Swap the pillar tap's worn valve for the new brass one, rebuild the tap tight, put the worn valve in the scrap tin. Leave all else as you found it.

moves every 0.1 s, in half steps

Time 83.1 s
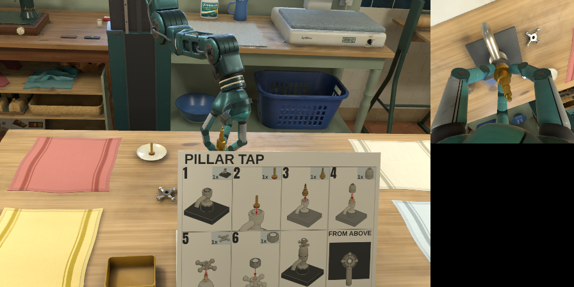C534 R514642459485598492427494569029t500477651i520511651m481511651e474590531

R498498502500462500500t500508497i489493495m512493494
R496498502500420500500m511493495
R496498502500396500500t500508497i488493495m512493495
R496498500500388500500t500510496i486492493m514492493
R496498500500388500500t500511495i484491492m516491492
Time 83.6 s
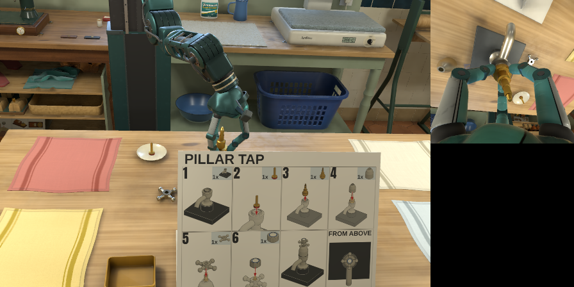C534 R514642460494598483400493500028t500477651i520511651m481511651e470590529

R496498500502388500500t500512495i483491491m517490491
R496498498502388500500
R496498498502388500500
R498498498502390500500
R498498498502396500500t500510496i486492493m514492493
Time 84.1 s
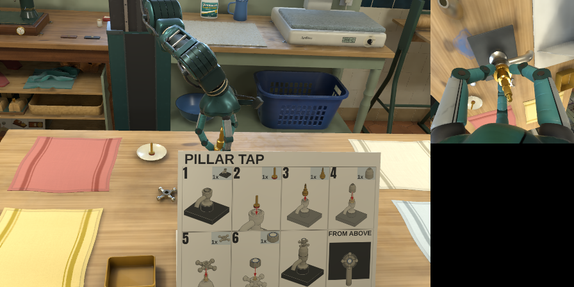C534 R514642459510598485444493417028t500478651i520511651m481511651e472579515

R498498498502428500500t500504499i494497498m506497498
R500498500t500499500i501500500m499500500
R502498500500524500500t500499500
R502500502500572500500t500499500i501501500m499501500
R502500502500600500500
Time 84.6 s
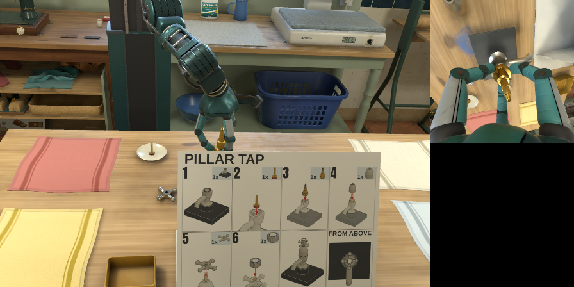C534 R514641459509598485436494423033t500475652i522512652m479512652e472577513

R502500502500608500500
R502500502500608500500t500500499
R502500502500610500500
R502500502498610500500
R502502502498610500500
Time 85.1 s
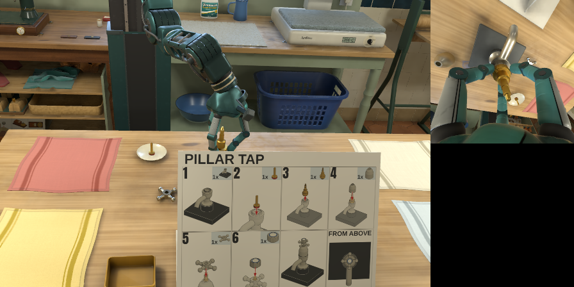C534 R514641459492598485401493510033t500475651i522513652m479512652e470589527

R502502500498608500500
R502500500500608500500t500497502i501501501m499501501
R502498498498580498500i498499501
R502500498498538498500t500498501
R500502502500510500500t500499500i496498500
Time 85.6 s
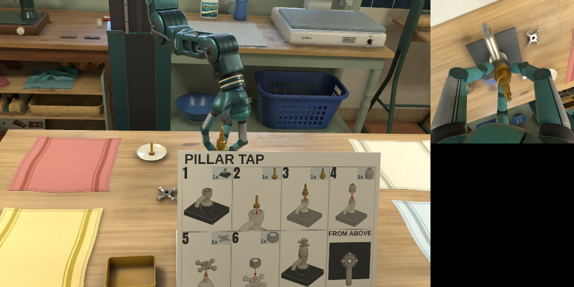C534 R514641459485599492427494569036t500472653i521512653m478513653e474590531

Rt500505498i495497497m507496497
R498500502500470502500t500512496i488493494m514492494
R498500502500428500500t500516494i482489490m520489490
R498500502500398500500t500512495i483490491m516491491
R498498502500390500500m515491492
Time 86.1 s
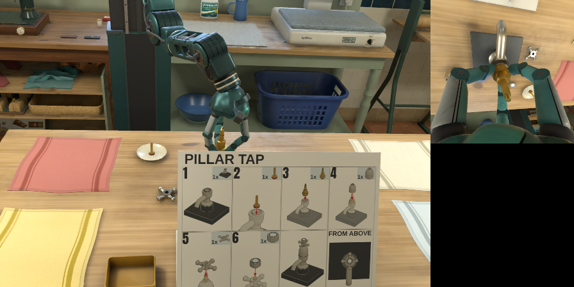C534 R514641459490598485403493523028t500476651i520511652m482511651e471591530

R498498502500390500500t500512495m516491492
R498498502502390500500
R498498500502390500500
R498498500502390500500i483490491
R498498500500390500500
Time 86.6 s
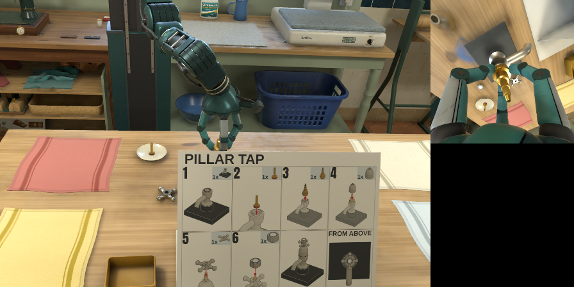C534 R514641459505598483421493439028t500477651i520511652m482511651e470583519

R498498500500392500500
R498498502502422500500
R498498502502462500500
hold
hold
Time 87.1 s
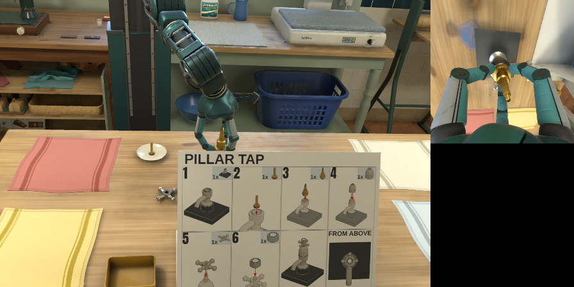C534 R514641459514598489465494406028t500477651i520511652m482511651e474570509

R498498502500500500500
hold
hold
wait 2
R498498504t500506498i490494496m509495496
R498498504498508500500t500501500i499499500m501499500
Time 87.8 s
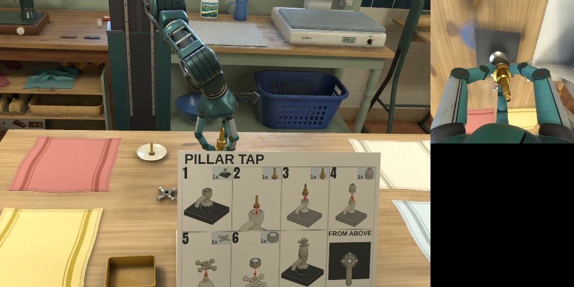C534 R514641459514598489466495406028t500477651i520511652m481511651e474570508

R500500504498544500500t500499500i501500500m499500500
R500500504500584502500t500499500i501501500m499501500
R500500504500606500500t500499499
R504500504498610498500
R504500502498610498500i500500499
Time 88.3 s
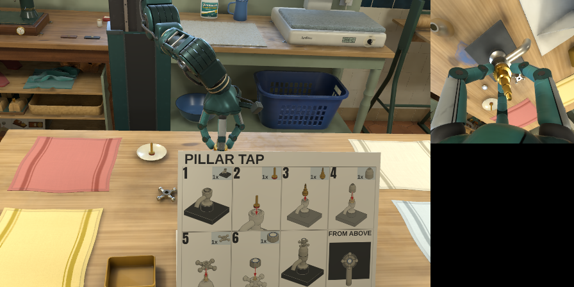C534 R514641460501598483410494458033t500474651i522513652m480512652e470584521

R504500500500610500500
R502500500500610500500
R502500500498610500500t500501501
R502500500498610500500t500501500
R502500498498604500500t500497502i499500501m501499501
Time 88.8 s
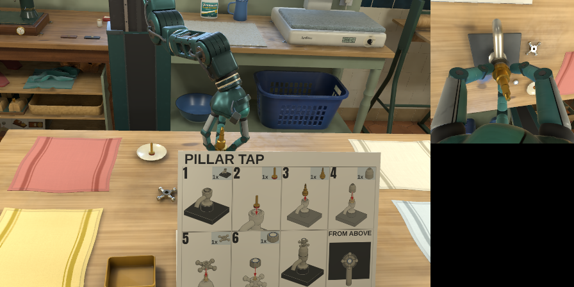C534 R514641460486599490415493552033t500474652i522513652m480512652e472591530

R502500498498568500500t500501500i498499500m502499500
R502500498498528500500t500507498i490494496m510494496
R500500500498506500500t500514495i484491492m517490491
R500500500498496500500t500513494i483490491m518489490
R500498500500458500500t500510496i487493494m515492492
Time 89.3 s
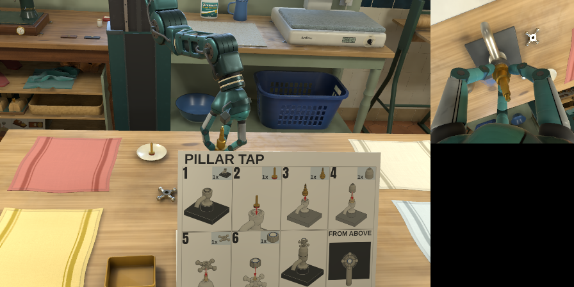C534 R514641460485598491425494566028t500476651i519511651m481511651e474590531

R498498502500416500500t500507497i491495495m511494494
R498498502500394500500t500508497i490494495m512493494
R498498500500390500500t500510496i488493494m514492493
R498498500502390500500t500511495i485492492m515491492
R498498500502390500500t500512495i485491492m516491491
